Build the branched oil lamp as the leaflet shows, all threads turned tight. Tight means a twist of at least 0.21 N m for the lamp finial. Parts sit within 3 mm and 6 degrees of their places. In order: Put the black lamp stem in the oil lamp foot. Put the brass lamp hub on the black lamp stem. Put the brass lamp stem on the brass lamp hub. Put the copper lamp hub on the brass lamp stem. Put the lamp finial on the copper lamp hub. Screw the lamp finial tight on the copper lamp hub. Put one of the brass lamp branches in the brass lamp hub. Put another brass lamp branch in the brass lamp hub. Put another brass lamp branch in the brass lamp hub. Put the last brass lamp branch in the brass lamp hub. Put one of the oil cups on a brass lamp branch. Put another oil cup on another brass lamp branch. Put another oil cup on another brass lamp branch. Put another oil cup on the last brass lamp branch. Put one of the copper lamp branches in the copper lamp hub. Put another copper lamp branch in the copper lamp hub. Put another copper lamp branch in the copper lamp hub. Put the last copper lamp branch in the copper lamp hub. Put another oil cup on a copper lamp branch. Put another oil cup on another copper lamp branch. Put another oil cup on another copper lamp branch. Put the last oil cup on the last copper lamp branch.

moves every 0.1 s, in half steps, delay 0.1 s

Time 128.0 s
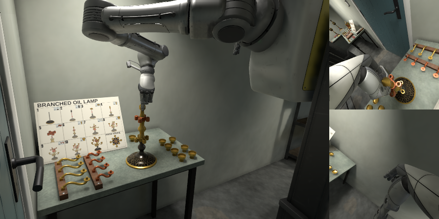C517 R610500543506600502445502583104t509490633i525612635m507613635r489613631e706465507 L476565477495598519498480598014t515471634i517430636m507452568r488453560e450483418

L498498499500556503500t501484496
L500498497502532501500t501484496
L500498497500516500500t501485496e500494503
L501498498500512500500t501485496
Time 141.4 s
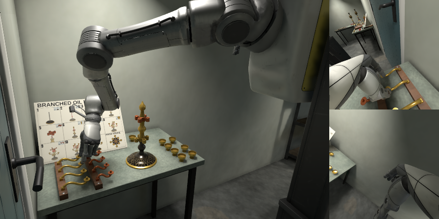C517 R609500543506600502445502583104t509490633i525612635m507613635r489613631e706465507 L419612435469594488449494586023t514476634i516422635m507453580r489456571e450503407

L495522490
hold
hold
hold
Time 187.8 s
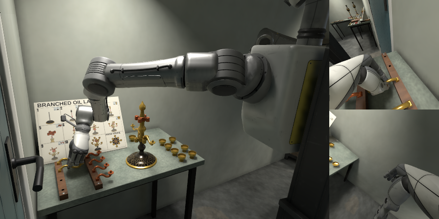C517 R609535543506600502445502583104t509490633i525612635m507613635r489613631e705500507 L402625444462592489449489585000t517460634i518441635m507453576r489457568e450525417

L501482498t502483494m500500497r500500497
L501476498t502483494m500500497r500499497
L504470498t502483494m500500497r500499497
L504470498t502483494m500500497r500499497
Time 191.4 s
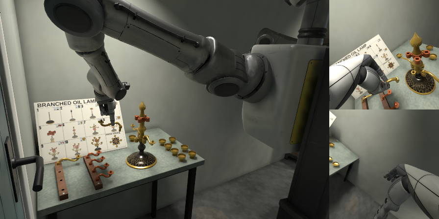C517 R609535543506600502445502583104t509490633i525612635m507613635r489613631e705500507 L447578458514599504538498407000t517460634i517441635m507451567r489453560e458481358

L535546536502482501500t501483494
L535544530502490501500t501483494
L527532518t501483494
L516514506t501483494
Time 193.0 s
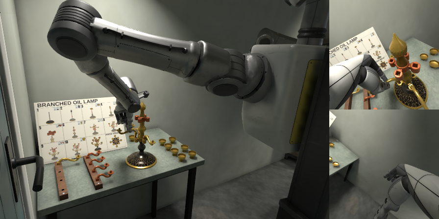C517 R609535543506600502445502583104t509490633i525612635m507613635r489613631e705500507 L462591470519598502553492415000t517460634i517441635m507451567r489453560e450494372

L501504498t501483494
L501504498t501483494
L501504498t501483494
L501504498t501483494
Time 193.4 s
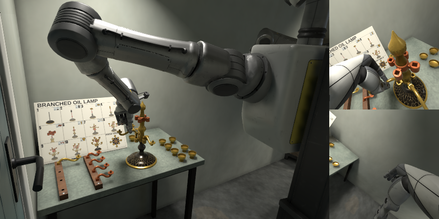C517 R610535543506600502445502583104t509490633i525612635m507613635r489613631e705500507 L462592470519598502553491415000t517460634i517441635m507451567r489453560e449494373

L500502497t501483494
L498500496t501483494i503516494
L500502497t501483494
L501504498t501483494
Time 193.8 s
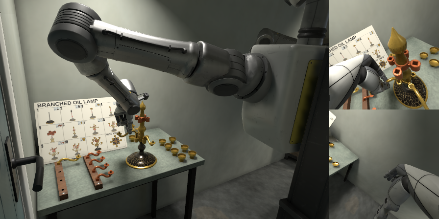C517 R610535543506600502445502583104t509490633i525612635m507613635r489613631e705500507 L462593470519598502553491415000t517460634i517441635m507451567r489453560e449495373

L504506498t501483493
L506506500t500483493
Lt500483493
Lt500483494
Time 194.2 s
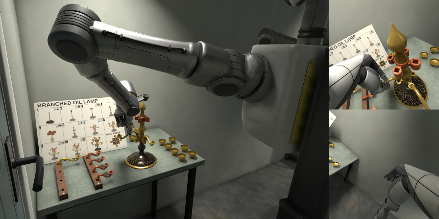C517 R610535543506600502445502583104t509490633i525612635m507613635r489613631e705500507 L462594470519598502553491415000t517460634i518441636m507451567r489453560e449495374

Lt500483494
Lt500483494
Lt501483494
L503488500t501483494
L504478498t501483494
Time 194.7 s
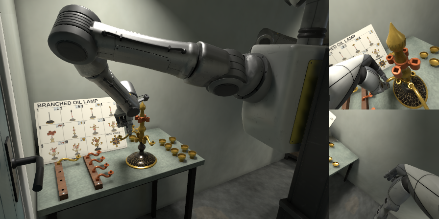C517 R610535543506600502445502583104t509490633i525612635m507613635r489613631e705500507 L462595470519598502553491415000t517459634i518441636m507451567r489453560e449496374

L503470497t501483494
L498472496t501483494
L485480490t501484494
L472490481t501484494
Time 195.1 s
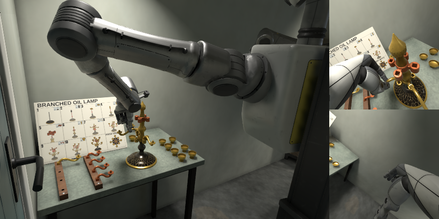C517 R610535543506600502445502583104t509490633i525612635m507613635r489613631e705500507 L462590470519598502553491415000t517459634i518440636m507451567r489453560e450493372

L463496476t501484494
L466498475t501484494i502517493
L478498483t501484494
Lt501484494
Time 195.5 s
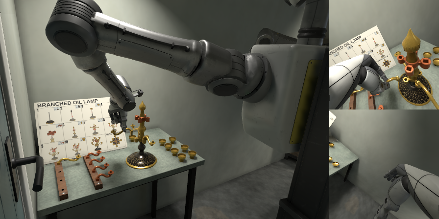C517 R609535543506600502445502583104t509490633i525612635m507613635r489613631e705500507 L455589466519598502553491415000t517459634i518440636m507451567r489453560e451491368

Lt501483494
Lt501484494
L506498502t501484494
L521500510497504503500t501484494
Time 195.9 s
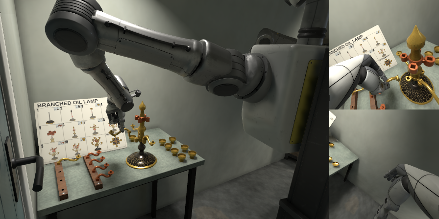C517 R610535543506600502445502583104t509490633i525612635m507613635r489613631e705500507 L454589466519598502553491415000t517459634i517441636m507451567r489453560e452490368

L535504520495510506500t501484494
L541504523493510505500t501484494
L534504519493508505500t501484494
L521502510t501484494
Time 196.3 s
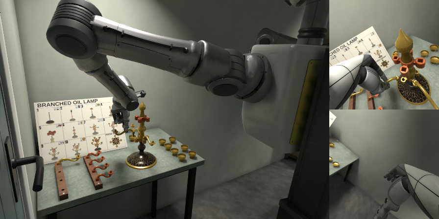C517 R609535543506600502445502583104t509490633i525612635m507613635r489613631e705500507 L459590469517599498549490413000t517459634i517441636m507451567r489453560e450493372

L513502503t500484494
L506502500t500484494e498500511
L504502498t500484494
L503502500t500484494
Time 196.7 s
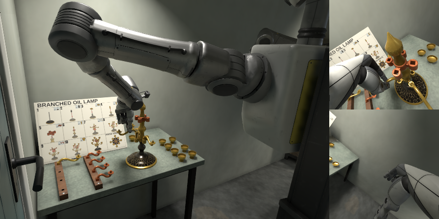C517 R609535542506600502445502583104t509490633i525612635m507613635r489613631e705500507 L462591470515599496547489413000t517459634i517441636m507451567r489453560e449494375

L501506498t500484494
L501506498t500484494i503517493
L500504497t500484494
Lt500484494
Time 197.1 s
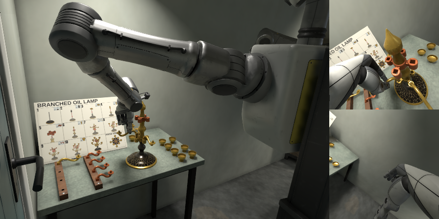C517 R610535543506600502445502583104t509490633i525612635m507613635r489613631e705500507 L462593470515599496547489413000t517459634i517441636m507451567r489453560e449494375

L498500496t500484494
L500502497t500484494
L501504498t500484494
L504506501t500484494
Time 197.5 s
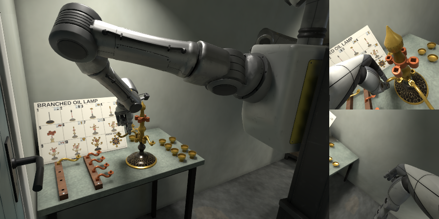C517 R610535543506600502445502583104t509490633i525612635m507613635r489613631e705500507 L462593470515599496547489413000t517459634i517441636m507451567r489453560e449495375

L506504500t500484494
L504502498t500484494
Lt500484494
Lt500484494
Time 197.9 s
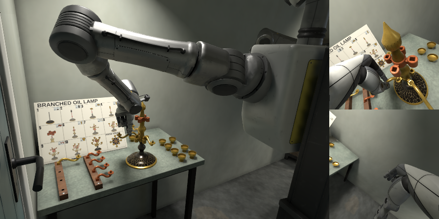C517 R609535543506600502445502583104t509490633i525612635m507613635r489613631e705500507 L462595470515599496547489413000t517459634i517441635m507451567r489453560e449495376

Lt500484494
Lt500484494
Lt500484494
Lt500484494
Lt500484494
Lt500484494
Lt500484494
L503498500t500484494
L504498501498500506500t500484494
L506500502494500510500t500484494
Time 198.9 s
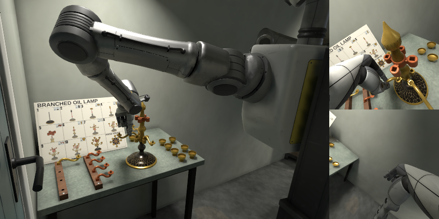C517 R610535543506600502445502583104t509490633i525612635m507613635r489613631e705500507 L462595470515599496547489413000t517459634i517441635m507451567r489453560e449496376

L507502501494500510500t500484494
L506504500496500507500t500484494
L506506500498500506500t500483494
L504506498498500506500t500483494
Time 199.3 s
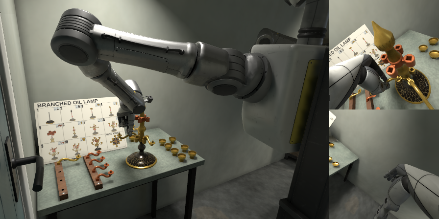C517 R609535543506600502445502583104t509490633i525612635m507613635r489613631e705500507 L462596471509599492548489413000t517460634i517441635m507451567r489453560e448497378

L503504500t500483494
L504504501t500483494
L504500501499500502500t500483494
Lt500483494
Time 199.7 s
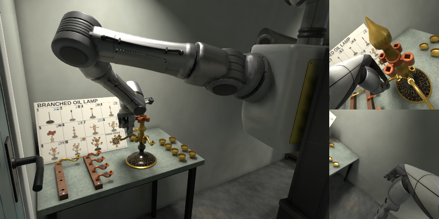C517 R609535543506600502445502583104t509490633i525612635m507613635r489613631e705500507 L462597471507599491549489413000t517460634i517441635m507451567r489453560e448498380

Lt500483494
Lt500483494
Lt500489496i502511496
Lt500497499i501503499
L504494501t500501500i500499500
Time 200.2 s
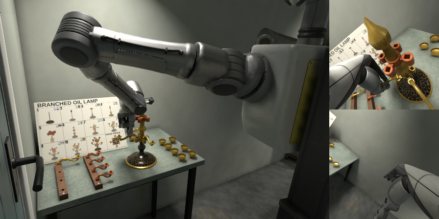C517 R609535543506600502445502583104t509490633i525612635m507613635r489613631e705500507 L462597471506599491549489413000t517460634i517441635m507451567r489453560e448498380

L502482504
L495466512i500499500
L482448521497502503500t500501500
L471438533489504506500t499505500i499494500m500501505r500502505
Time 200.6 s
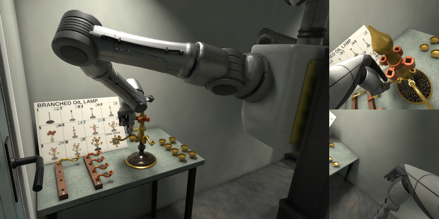C517 R610535543506600502445502583104t509490633i525612635m507613635r489613631e705500507 L462594472506599491549489413000t517461634i518440635m507451567r489453560e448497380

L465440555476508516500i499493500
L468450576465510522500m500501508r500501506e495502610
L476464585460512521500r500501506e500504633
L484470579467510516500m499499504r500501505
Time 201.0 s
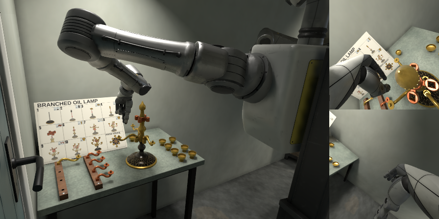C517 R610535542506600502445502583104t509490633i525612635m507613635r489613631e705500507 L455583482497597476546480413007t516466634i517434635m507453573r489455565e447495390

L490474557481506510500m499500502r500501504
L492476533m500500502
Lm500500502
Lm500500502
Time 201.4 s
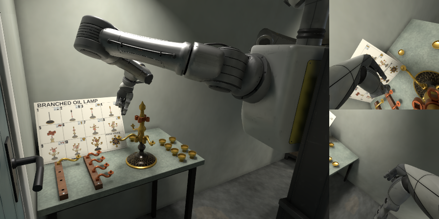C517 R610535543506600502444502583104t509490633i525612635m507613635r489613631e705500507 L451578494489592462543470415008t516466634i517432636m507453577r489456571e449495407

Lm500500502
hold
Lm500500501
L501498498
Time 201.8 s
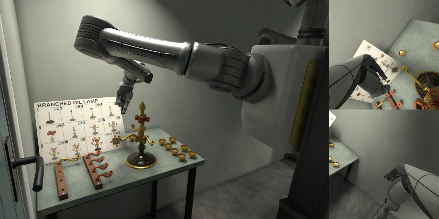C517 R610535543506600502445502583104t509490633i525612635m507613635r489613631e706500507 L451577494489592462543470415008t516466634i517432636m507453579r489456571e449495408

R503492497e499496502 L501492498e501496508
R503478497e499482502 L501478498e501482508
R503462497e497464503 L501460498e502464507
R503448497e496456502 L503448497e500456506
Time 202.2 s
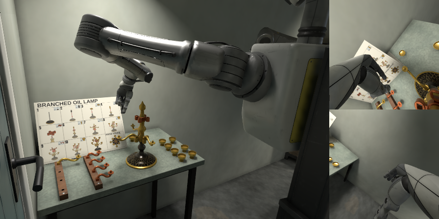C517 R610532543506600502445502583104t509490633i525612635m507613635r489613631e706496507 L451575494489592462544470415008t516466634i517432636m507453580r489456571e449491408

R503440497e495452503 L503440497e502452504
R501446498e495454503 L501444498e500456506
R501452498e496456502 L501450498e502456507
R501462498e497464503 L501462498e501464508
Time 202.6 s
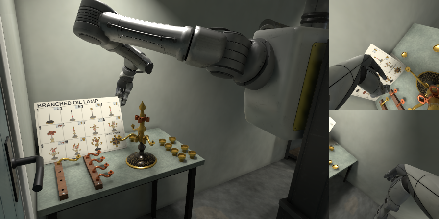C517 R610523543506600502445502583104t509490633i525612635m507613635r489613631e705488507 L451565494488592462544470415008t516466634i517432636m507453580r489456571e449484407

R501464498e497464503 L501464498e501464508
R501470498e497466503 L501468498e499464510
hold
hold
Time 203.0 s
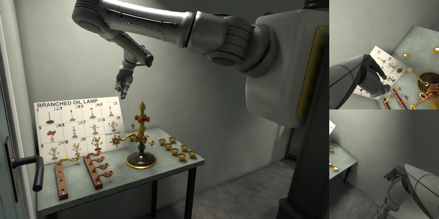C517 R610515543506600502445502583104t509490633i525612635m507613635r489613631e706479507 L451557494489592462544470415008t516466634i517432636m507453580r489456571e449475408

hold
R501496498
hold
B501500501
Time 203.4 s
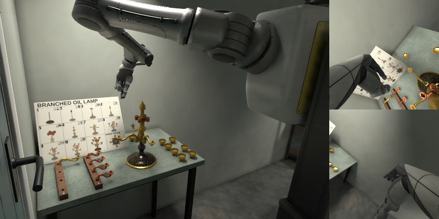C517 R610515543506600502445502583104t509490633i525612635m507613635r489613631e706480507 L451557494489592462544470415008t516466634i517432636m507453580r489456571e449475408

B507503507
B518509518
B530516530
B538521538
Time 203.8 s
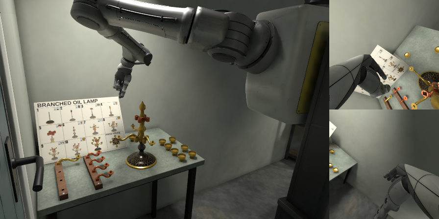C517 R606514544506600503443501582104t509490633i525612635m507613635r489613631e701480512 L448556492489592462546471416008t516466634i517432636m507453580r489456571e446475407

B542523542
B540521541
B534518535
B523512524
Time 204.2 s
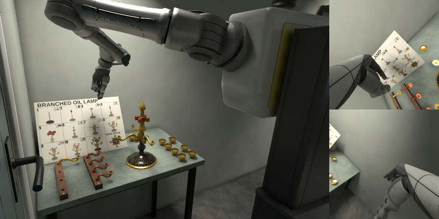C517 R568516559506600502433502574104t509490633i525612635m507613635r489613631e667480538 L418558487495592460555470422008t516466634i517432636m507453580r489456571e429475399

B511506511
hold
hold
hold
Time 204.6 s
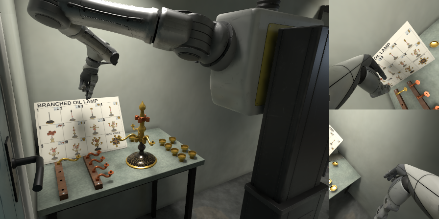C517 R561515559506600503431502572104t509490633i525612635m507613635r489613631e662479541 L414557484495592461558470424008t516466634i517432636m507453580r489456571e426475398

hold
hold
hold
hold
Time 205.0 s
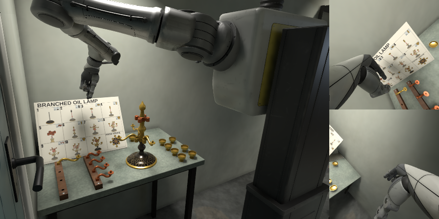C517 R561515560506600503431502572104t509490633i525612635m507613635r489613631e662480542 L413557484496592461558470424008t516466634i517432636m507453580r489456571e426475399

hold
hold
hold
L499484502501510498500t499504500i499497500
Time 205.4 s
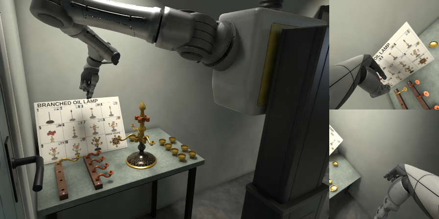C517 R561515560506600503431502572104t509490633i525612635m507613635r489613631e662480542 L414557484495592461558470424008t516466634i517432636m507453580r489456571e426475398

L499472502503524497500i499496500
L501480498504548493500
L504502498501568487500i500498500
L504528495495582485500
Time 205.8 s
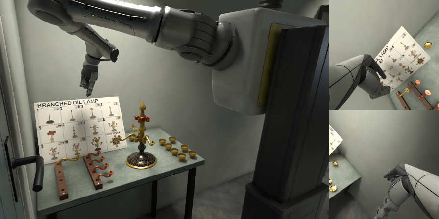C517 R561515560506600503431502572104t509490633i525612635m507613635r489613631e662480542 L413554485491592463543470415013t515470634i516429636m507453580r489456571e427473395

L504546495489586485500
L504562493484588488500
L504568490479588490500e495524549
L503572481480592493500e496524550
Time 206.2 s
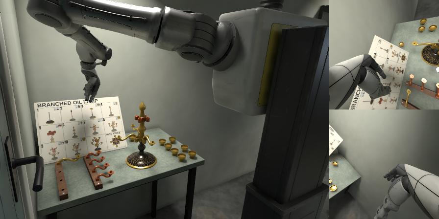C517 R561515560506600503431502572104t509490633i525612635m507613635r489613631e662480542 L413564484477591465479460411013t515470634i517429636m507453580r489456571e426477399

L501572477481596494500
L498574469485596492500
L495572466489592488500
L489570464490590481500
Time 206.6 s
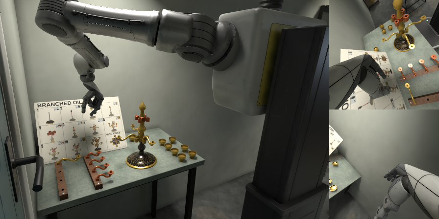C517 R561515560506600503431502572104t509490633i525612635m507613635r489613631e662480542 L412578480462589473433454442013t515470634i517429636m507453580r489456571e426482404

L486566464488588474500
L482566463482590471500e505560561
L479566460477594469500e512566577
L476568458470598471500e520574589
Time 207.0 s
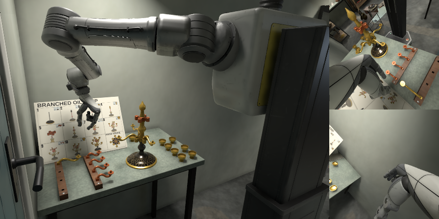C517 R561515560506600503431502572104t509490633i525612635m507613635r489613631e662480542 L409592473466593489406465498013t515470634i517429636m507453580r489456571e425492411

L474568456464598477500e527578590
L473568461465592488500e531572577
L475564465472582499500e525560559
L478554473480562504500
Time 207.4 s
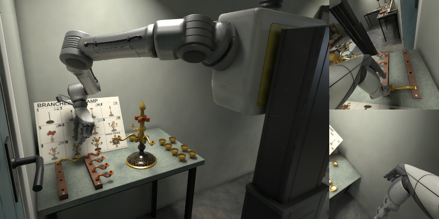C517 R561515560506600503431502572104t509490633i525612635m507613635r489613631e662480542 L404607465476596488423488563013t515470634i517429636m507453580r489456571e430506426

L485540484489542506500
L491520492495524506500
L497506497
hold
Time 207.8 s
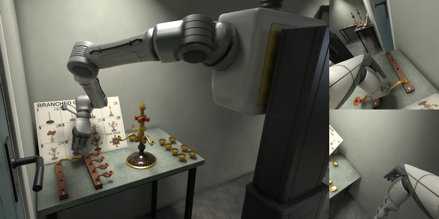C517 R561515560506600503431502572104t509490633i525612635m507613635r489613631e662480542 L400616461470595488449494586013t515470634i517429636m507453580r489456571e432513430

hold
L488514492t500498500i500502500
L476530487
L472536483t500494499i500506499m500500499r500500499
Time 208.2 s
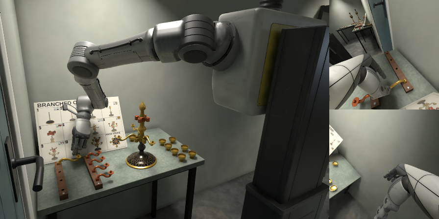C517 R561515560506600503431502572104t509490633i525612635m507613635r489613631e662480542 L399617461469594488449494586013t515470634i517429636m507453580r489456571e432514431

L476530487t500499500i500502500m500500501r500500501
L482520490
L492510493t500496499i500504499m500500499r500500499
Lt500500501i500501500m500501500r500501500
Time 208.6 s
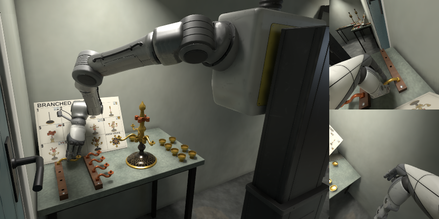C517 R561515560506600503431502572104t509490633i525612635m507613635r489613631e662480542 L394624459470594488449494586008t516467634i517432635m507453580r489456571e435521433

Lt500499500i500502500
Lt500496499i501505499m500500499r500500499
L501498498t500500499i500499500m500499500r500499500
Lt500499500i500500501
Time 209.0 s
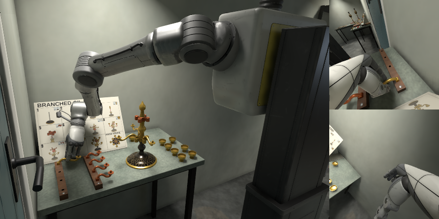C517 R561515560506600503431502572104t509490633i525612635m507613635r489613631e662480542 L394625458469594488449494586005t516465634i517435635m507453580r489457571e435521432

Lt500499501i500501501m500500501r500500501
Li500504500
Lt501497501i501506500
Lt501496500i501505500
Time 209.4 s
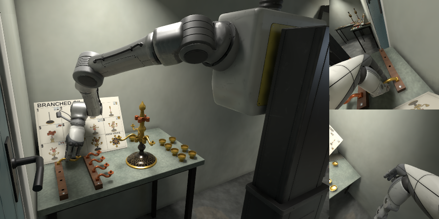C517 R561515560506600503431502572104t509490633i525612635m507613635r489613631e662480542 L394625458469594488449494586002t516463634i517437636m507453580r489456571e435521433

Lt501495500i500501500
Lt500498499i500503499
Lt501492498i501510497m500500499r500500499
Lt501487495i503517494m500500496r500500497
